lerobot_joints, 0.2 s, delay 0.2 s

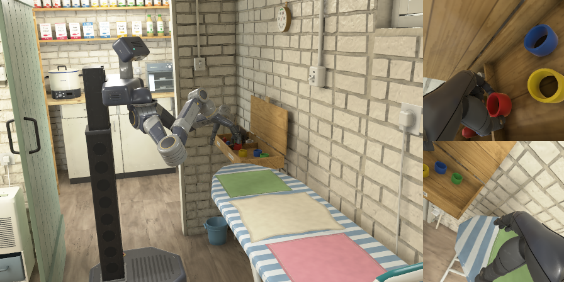R joints 70 76 -60 123 66 -96 41, 423 -265 177, 0 0 -100, 100 0 0, 96, tips 15 -12 123, 21 106 124, 4 106 125, -13 107 122, -28 104 102. L joints 8 55 -51 72 1 -99 41, 607 143 36, -9 33 -94, -97 -25 0, 26, tips 15 -19 124, 15 -75 125, 7 -44 65, -10 -40 59, -22 -41 53. Torso joints 498. Base. Camera -19 -1925 651, 22 94 -26, 97 -23 -3
{"right_j1.pos": 70.4, "right_j2.pos": 76.0, "right_j3.pos": -60.3, "right_j4.pos": 123.3, "right_j5.pos": 66.4, "right_j6.pos": -95.9, "right_j7.pos": 40.9, "right_grip.pos": 100, "right_thumb_x.pos": 14.9, "right_thumb_y.pos": -12.0, "right_thumb_z.pos": 123.1, "right_index_x.pos": 21.1, "right_index_y.pos": 105.6, "right_index_z.pos": 124.2, "right_middle_x.pos": 3.9, "right_middle_y.pos": 106.3, "right_middle_z.pos": 125.3, "right_ring_x.pos": -12.5, "right_ring_y.pos": 106.7, "right_ring_z.pos": 121.6, "right_little_x.pos": -28.1, "right_little_y.pos": 104.4, "right_little_z.pos": 102.2, "left_j1.pos": 8.4, "left_j2.pos": 55.3, "left_j3.pos": -51.0, "left_j4.pos": 72.3, "left_j5.pos": 1.1, "left_j6.pos": -98.9, "left_j7.pos": 40.6, "left_grip.pos": 27, "left_thumb_x.pos": 14.9, "left_thumb_y.pos": -18.6, "left_thumb_z.pos": 124.0, "left_index_x.pos": 14.9, "left_index_y.pos": -75.0, "left_index_z.pos": 125.3, "left_middle_x.pos": 6.5, "left_middle_y.pos": -43.9, "left_middle_z.pos": 65.4, "left_ring_x.pos": -9.9, "left_ring_y.pos": -40.4, "left_ring_z.pos": 58.5, "left_little_x.pos": -21.6, "left_little_y.pos": -40.5, "left_little_z.pos": 52.9, "t1.pos": 498.2, "forward.pos": 0.0, "left.pos": 0.0, "turn_left.pos": 0.0}

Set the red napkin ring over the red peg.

{"right_j1.pos": 70.4, "right_j2.pos": 76.0, "right_j3.pos": -60.2, "right_j4.pos": 123.3, "right_j5.pos": 66.5, "right_j6.pos": -95.9, "right_j7.pos": 40.8, "right_grip.pos": 100, "right_thumb_x.pos": 14.9, "right_thumb_y.pos": -12.0, "right_thumb_z.pos": 123.1, "right_index_x.pos": 21.1, "right_index_y.pos": 105.6, "right_index_z.pos": 124.3, "right_middle_x.pos": 3.9, "right_middle_y.pos": 106.3, "right_middle_z.pos": 125.3, "right_ring_x.pos": -12.6, "right_ring_y.pos": 106.7, "right_ring_z.pos": 121.6, "right_little_x.pos": -28.2, "right_little_y.pos": 104.3, "right_little_z.pos": 102.2, "left_j1.pos": 11.5, "left_j2.pos": 59.7, "left_j3.pos": -49.0, "left_j4.pos": 75.7, "left_j5.pos": 2.7, "left_j6.pos": -106.1, "left_j7.pos": 38.9, "left_grip.pos": 12, "left_thumb_x.pos": 15.3, "left_thumb_y.pos": -30.2, "left_thumb_z.pos": 122.1, "left_index_x.pos": 16.2, "left_index_y.pos": -63.2, "left_index_z.pos": 123.3, "left_middle_x.pos": 6.5, "left_middle_y.pos": -43.9, "left_middle_z.pos": 63.0, "left_ring_x.pos": -9.9, "left_ring_y.pos": -41.0, "left_ring_z.pos": 57.3, "left_little_x.pos": -21.4, "left_little_y.pos": -41.0, "left_little_z.pos": 51.9, "t1.pos": 497.7, "forward.pos": 0.0, "left.pos": 0.1, "turn_left.pos": 0.0}
